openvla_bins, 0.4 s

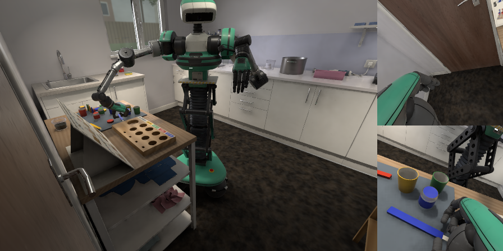R -459 -54 1155, -11 77 63, 84 -27 47, 16, tips 17 25 106, 17 69 108, 6 43 75, -10 41 66, -21 39 60. L 231 -190 827, 3 89 46, 23 -45 86, 96, tips 15 12 123, 21 -106 124, 4 -106 125, -13 -107 122, -28 -104 102. Base. Camera 1347, -3 -89 -46

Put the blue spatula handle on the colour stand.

129 139 135 128 128 128 43 128 128 128 128 128 128 128 128 128 128 128 128 128 128 128 128 128 128 128 128 128 255 128 128 128 128 128 128 128 128 128 128 128 128 128 128 128 128 128 128
